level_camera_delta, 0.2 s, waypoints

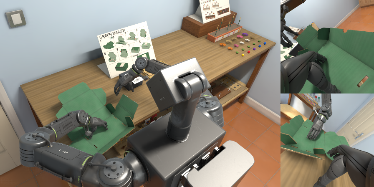R -45 850 944, -5 100 -3, -93 -5 -37, 81, tips 13 -11 103, 18 89 104, 4 89 106, -11 90 102, -24 88 86. L -173 955 729, -2 100 0, -75 -2 -66, 81, tips 13 10 103, 18 -89 104, 3 -91 105, -11 -90 102, -24 -88 86. Base. Camera 1770, 4 67 74, 100 -5 0

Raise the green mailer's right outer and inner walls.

R505545503501501500500t501500500i500500500m500500500r500501500l500501500 L500501500493500506500t500501500i500500500m500503502r500500500 B500500500
